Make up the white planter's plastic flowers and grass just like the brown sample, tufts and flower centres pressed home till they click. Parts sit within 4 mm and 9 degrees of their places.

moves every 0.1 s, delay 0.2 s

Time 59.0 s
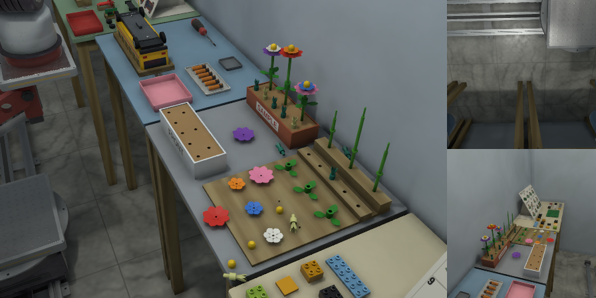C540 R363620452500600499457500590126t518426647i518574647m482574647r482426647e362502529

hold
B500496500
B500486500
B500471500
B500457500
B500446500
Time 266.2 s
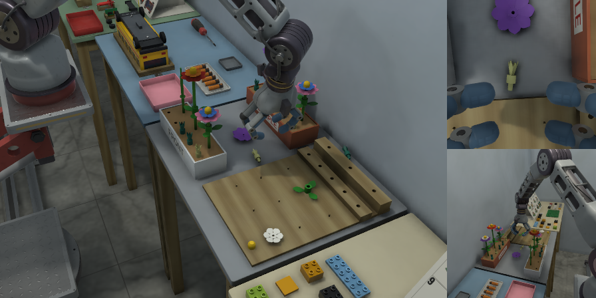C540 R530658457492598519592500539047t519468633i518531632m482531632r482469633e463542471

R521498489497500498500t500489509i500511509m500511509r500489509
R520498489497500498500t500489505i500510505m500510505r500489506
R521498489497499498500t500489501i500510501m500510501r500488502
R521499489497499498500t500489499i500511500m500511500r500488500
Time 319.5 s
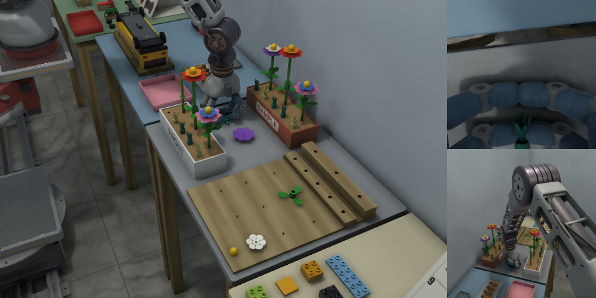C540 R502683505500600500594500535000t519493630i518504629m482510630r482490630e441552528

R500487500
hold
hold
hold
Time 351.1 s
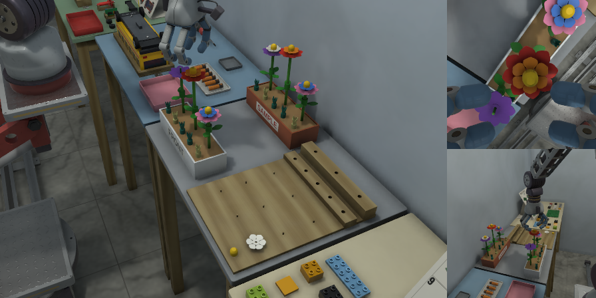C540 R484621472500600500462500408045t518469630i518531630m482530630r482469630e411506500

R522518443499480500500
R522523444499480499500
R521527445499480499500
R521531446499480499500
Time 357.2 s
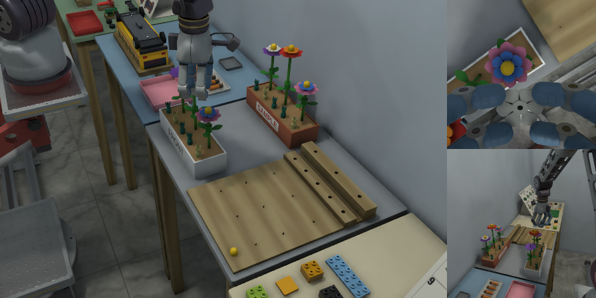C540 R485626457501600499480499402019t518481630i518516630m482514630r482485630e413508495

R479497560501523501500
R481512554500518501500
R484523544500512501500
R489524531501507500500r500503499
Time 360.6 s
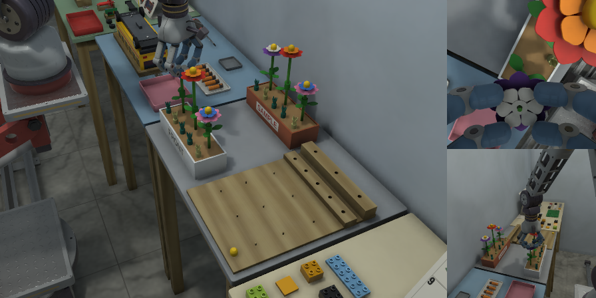C540 R475638493501600501442501418024t518478630i518518630m482517629r482482630e412506505

Rr500498501
hold
Rm500501500
hold
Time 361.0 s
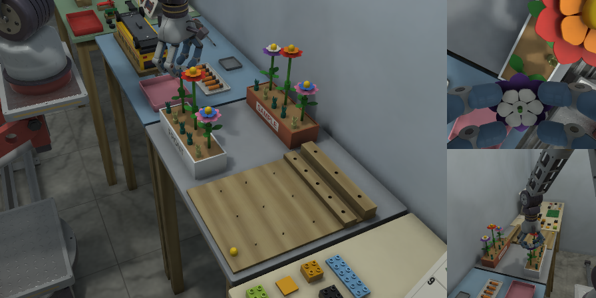C540 R475638493501600501442501418027t518478631i518521631m482521630r482479631e412506505

hold
hold
hold
R500491500
R500481499
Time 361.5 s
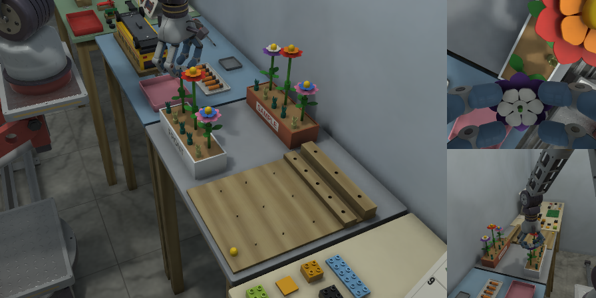C540 R475638493501600501442501418027t518478631i518521631m482521630r482479631e412506505

R501473494500501500500
R505470486500504500500
R508470470500508500500
R512475454500512500500
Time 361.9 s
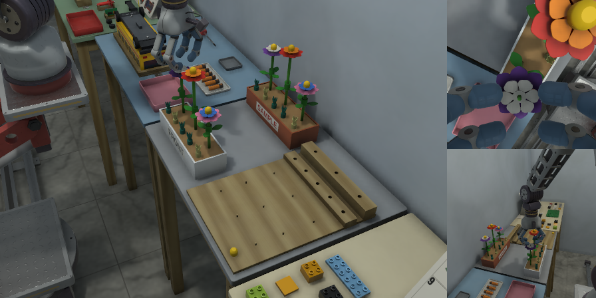C540 R476630491501600501441501419027t518478631i518521631m482521630r482479631e405504506

R514490442500516501500
R514505438499518501500
R515516438499518501500
R517521440499518500500
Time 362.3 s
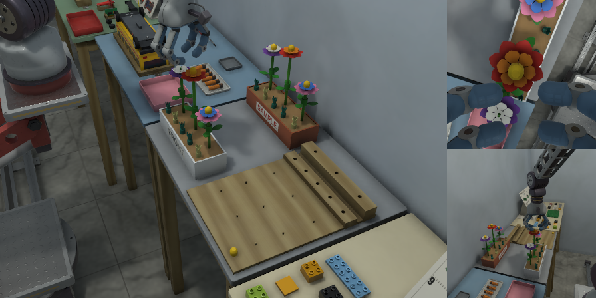C540 R480621474501600501429502430027t518478631i518521631m482521630r482479631e407505501

R519526442499518500500
R519527443499518500500
R519529444499518500500
R518529444499518500500
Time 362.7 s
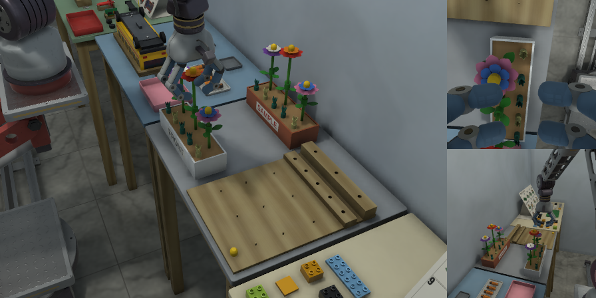C540 R486629448500600501413501451027t518478631i518521631m482521630r482479631e420512487

R518531445499516500500
R518532445499515500500
R517534446499514500500
R516534447499513500500
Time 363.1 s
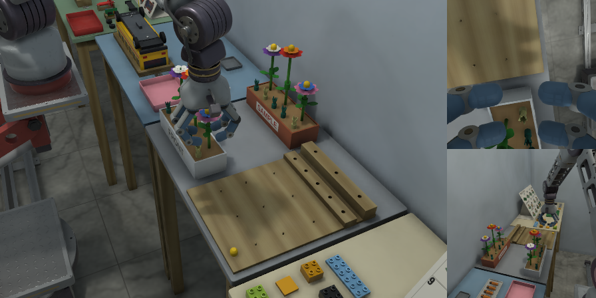C540 R495643421500600501403500477027t518478631i518521631m482521630r482479631e434529467

R515535447499512500500
R515535448499511499500
R514533451499510499500
R512529457499509500500
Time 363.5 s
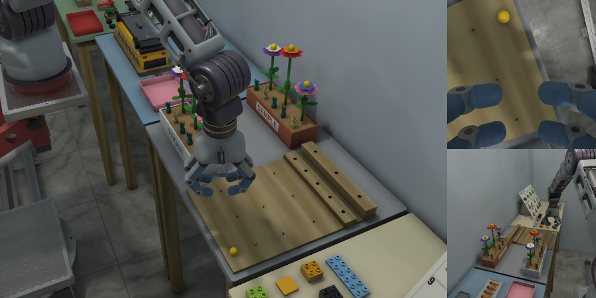C540 R501658399499600501400499496027t518478631i518521631m482521630r482479631e442549451

R509522468499507500500
R506515479499505500500
R504507490
R502503497
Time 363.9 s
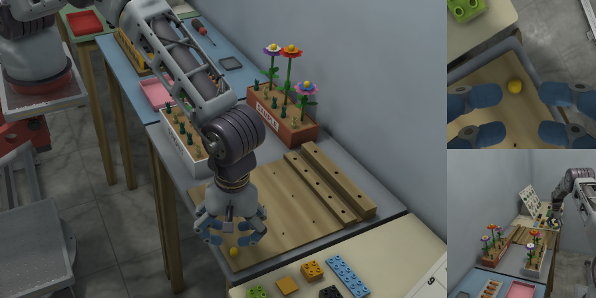C540 R505668383499600501400499507027t518478631i518521631m482521630r482479631e445563443

R501499500499500499500
hold
hold
R500508500t500502500i500498500m500499500r500502500
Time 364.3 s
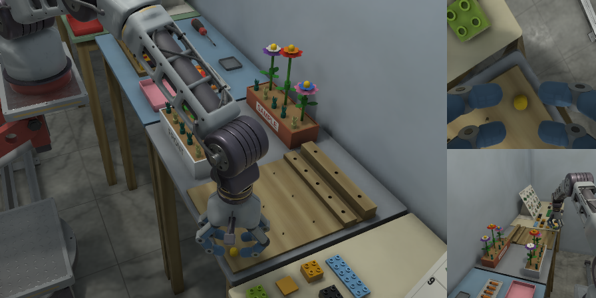C540 R506670381500600500400500509027t518478631i518521631m482521630r482479631e446567442

R501515501t500503499i500497499m500498499r500503499
R501520501t500505498i500492497m500493497r500508497
R501520501t501500500i500499500m500499500r500501500
R500519501t500500501i500501501
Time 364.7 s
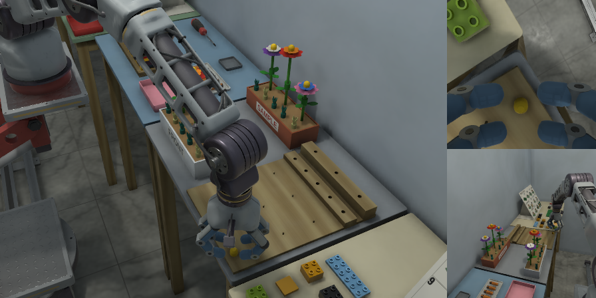C540 R506673381500600500400500509024t518480631i518520631m482521630r482480631e446568442

R501514500m500502502
R500508500
Ri500501500
hold
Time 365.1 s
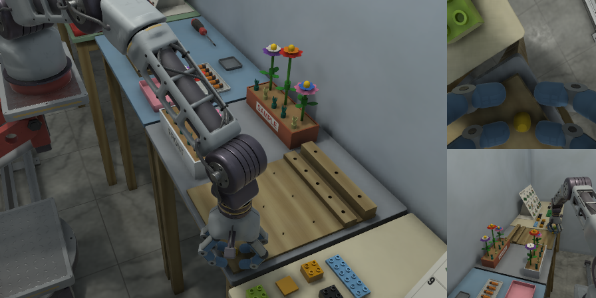C540 R506680381500600500400500509021t518481631i518518630m482519630r482481630e448572441

hold
Rt500503500i500498500m500498500r500502500
Rt500505499i500495500m500495500r500505500
Rt500505500
Rt500504500i500495500m500495500r500505500
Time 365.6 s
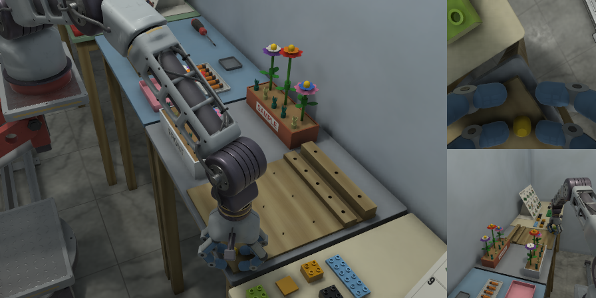C540 R506681381500600500400500509020t518482631i518518631m482519631r482482630e448573441

Ri500496500m500496500r500504500
Rt500498500i500499500m500499500r500501500
Rt500499499i500497498m500496498r500503498
Rt500502497i500495496m500493496r500506496
Rt500504497i500494496m500492495r500508495
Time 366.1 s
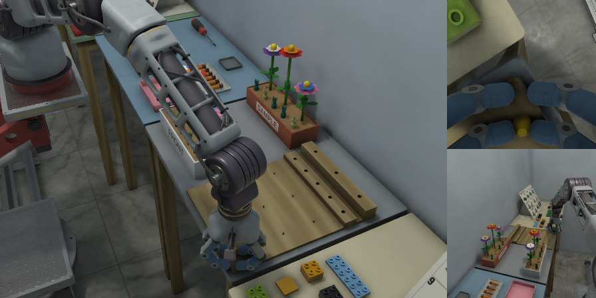C540 R506681381500600500400500509010t518487631i518513631m482514631r482486631e448573441

Rt500505498i500494497m500491496r500509496
Ri500496499
hold
R500499500
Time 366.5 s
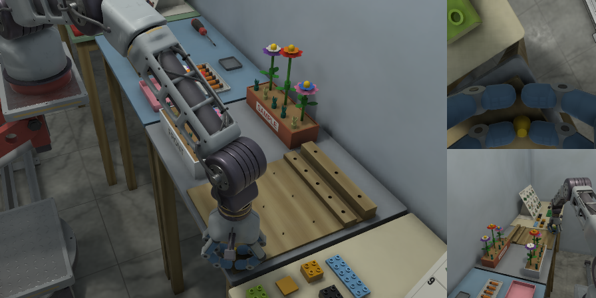C540 R506681381500600500400500509001t518490628i518507627m482513630r482487630e448573441

R500493500t500498502i500506504m500498500r500502500
R500486500
R500483500t500498502
R500485500m500497499
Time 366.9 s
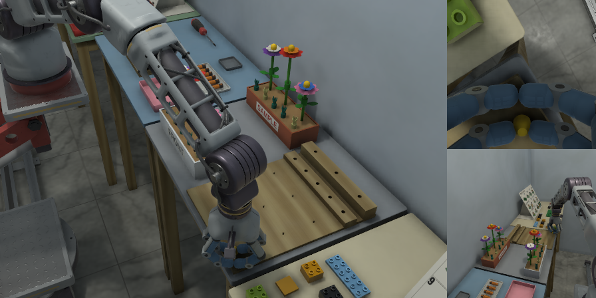C540 R506679381500600500400500509002t518490629i518508628m482513631r482487631e448572441

R501491500r500503499
R500497500m500496499r500504499
hold
hold
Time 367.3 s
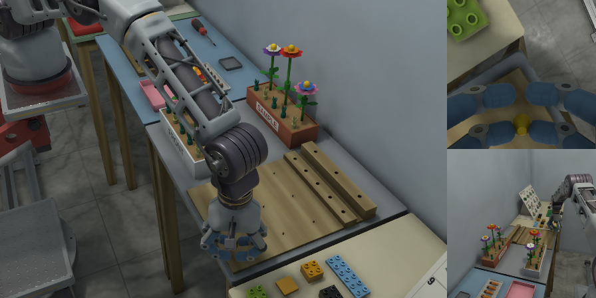C540 R506674381500600500400500509007t518489630i518511630m482513631r482486631e447569442

Rm500495498r500505498
R500499501500499500500
R497495507500495500500
R493488515500489500500m500495497
R488478527500482500500m500494497r500506497
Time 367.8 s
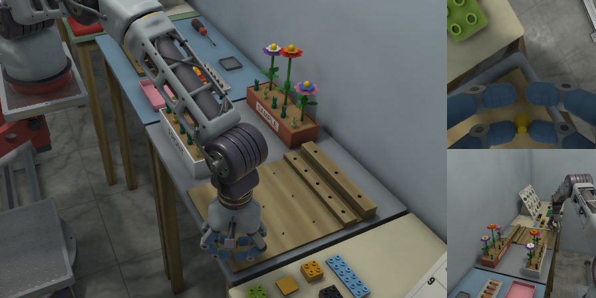C540 R506674381500600500400500509007t518488630i518511630m482513632r482487632e447568442

R483470537500475500500
R480464544500470500500m500494497
R478462547500468501500
R478462550501466501500m500493496r500507496
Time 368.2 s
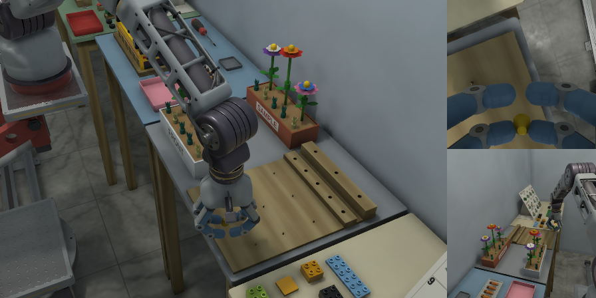C540 R501665392500600500401500484007t518488630i518511630m482513632r482487632e443553448

R477462551501464501500
R478463553501462501500
R477464555500459501500r500508496
R477466557500456500500
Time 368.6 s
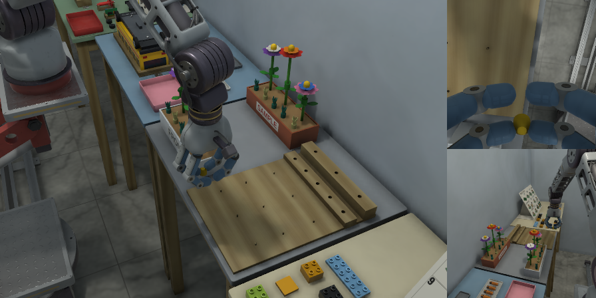C540 R491648415500600499426499433007t518488630i518511630m482513631r482487631e431527468

R476467559501454500500m500492495
R476468560501453501500
R477470561501453501500
R480475565501453501500r500509495
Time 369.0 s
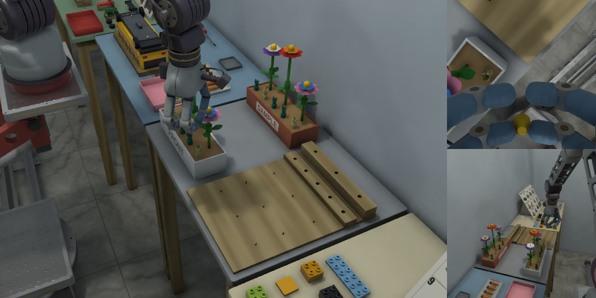C540 R483635437500600498472498404007t518488630i518511630m482513631r482487631e421515481

R485481568500454501500m500491495
R490490571500454501500
R496498570501455500500
R503511561501457500500r500510494
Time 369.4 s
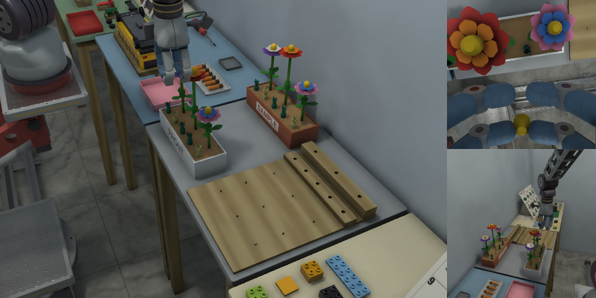C540 R474624464501600498539498408007t518488630i518511630m482513631r482487631e406505499

R507520549501461500500
R509522534501470501500m500490494
R507516520501480500500
R505509509501490500500r500511494
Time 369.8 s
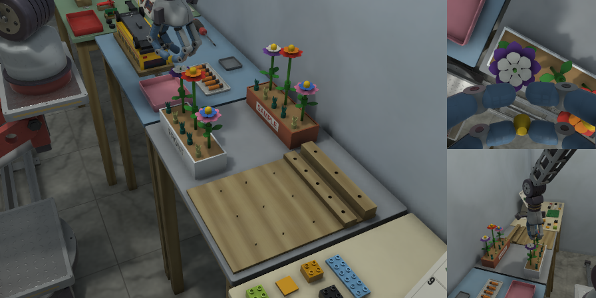C540 R475628490501600498586498449007t518488630i518511630m482513631r482487631e404503507

R502503503m500489494
hold
hold
R502504503500500501500
